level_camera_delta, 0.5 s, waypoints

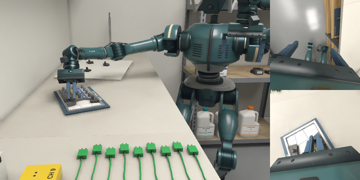R -265 348 957, 10 76 -64, -99 0 -15, 10. L 383 165 874, 0 100 0, -94 0 35, 110. Base. Camera 391, 0 31 95, 100 0 0

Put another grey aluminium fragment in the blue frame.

R498507500500500500490 L500500500 B500500500
